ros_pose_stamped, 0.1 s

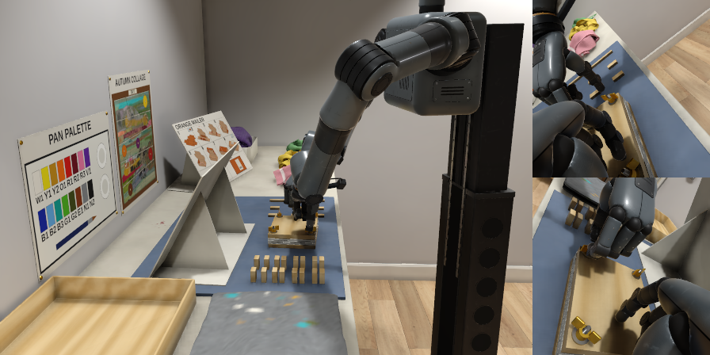R 373 -111 62, 3 3 -100, 65 76 5, 49, tips 16 2 123, 28 91 125, 6 44 75, -13 41 67. L 373 43 66, 1 0 -100, 10 99 0, 7, tips 18 -30 107, 25 -63 108, 6 -44 75, -13 -40 66. Base. Camera 595 1338 557, -8 -96 -26, -100 9 -2
right_pose: {position: {x: 0.3732, y: -0.1109, z: 0.0620}, orientation: {x: 0.344, y: 0.939, z: 0.022, w: 0.009}}
right_gripper: {position: 0.0490}
right_thumb: {thumb_x: 0.0164, thumb_y: 0.0020, thumb_z: 0.1235}
right_index: {index_x: 0.0276, index_y: 0.0909, index_z: 0.1245}
right_middle: {middle_x: 0.0056, middle_y: 0.0439, middle_z: 0.0748}
right_ring: {ring_x: -0.0131, ring_y: 0.0405, ring_z: 0.0670}
left_pose: {position: {x: 0.3733, y: 0.0426, z: 0.0659}, orientation: {x: 0.052, y: 0.999, z: 0.001, w: 0.005}}
left_gripper: {position: 0.0071}
left_thumb: {thumb_x: 0.0176, thumb_y: -0.0298, thumb_z: 0.1068}
left_index: {index_x: 0.0254, index_y: -0.0630, index_z: 0.1080}
left_middle: {middle_x: 0.0056, middle_y: -0.0438, middle_z: 0.0747}
left_ring: {ring_x: -0.0131, ring_y: -0.0404, ring_z: 0.0664}
base: {forward: 0.0000, left: 0.0000, turn_left: 0.000}

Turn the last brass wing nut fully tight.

right_pose: {position: {x: 0.3718, y: -0.1129, z: 0.0482}, orientation: {x: 0.345, y: 0.939, z: -0.004, w: 0.003}}
right_gripper: {position: 0.0505}
right_thumb: {thumb_x: 0.0165, thumb_y: 0.0019, thumb_z: 0.1235}
right_index: {index_x: 0.0275, index_y: 0.0931, index_z: 0.1248}
right_middle: {middle_x: 0.0056, middle_y: 0.0439, middle_z: 0.0741}
right_ring: {ring_x: -0.0132, ring_y: 0.0407, ring_z: 0.0663}
left_pose: {position: {x: 0.3747, y: 0.0425, z: 0.0558}, orientation: {x: 0.053, y: 0.999, z: 0.001, w: 0.004}}
left_gripper: {position: 0.0045}
left_thumb: {thumb_x: 0.0171, thumb_y: -0.0303, thumb_z: 0.1076}
left_index: {index_x: 0.0254, index_y: -0.0588, index_z: 0.1093}
left_middle: {middle_x: 0.0056, middle_y: -0.0438, middle_z: 0.0756}
left_ring: {ring_x: -0.0131, ring_y: -0.0404, ring_z: 0.0674}
base: {forward: 0.0001, left: 0.0000, turn_left: 0.000}
